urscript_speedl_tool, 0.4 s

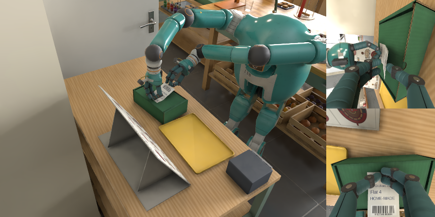R -29 800 1007, -1 100 0, -66 -1 75, 0, tips 0 -7 141, 12 9 143, -12 7 142. L 47 767 1078, -68 41 -62, 30 91 27, 10, tips 0 20 145, 12 -7 145, -12 -7 145. Base. Camera 888, 1 65 76, 100 -2 0

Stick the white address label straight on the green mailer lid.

speedl(in_tool([0.000, 0.000, 0.000, 0.00, 0.00, 0.00]), a=5) # right
rq_move(229) # right
set_thumb([0.000, -0.008, 0.001]) # right
set_index([0.000, 0.005, 0.001]) # right
set_middle([0.000, 0.008, 0.001]) # right
speedl(in_tool([-0.003, -0.001, -0.058, 0.00, 0.00, 0.00]), a=5) # left
rq_move(253) # left
set_thumb([0.000, -0.007, -0.003]) # left
set_index([0.000, 0.000, 0.000]) # left
set_middle([0.000, 0.000, 0.000]) # left
set_base([0.000, 0.000, 0.000])
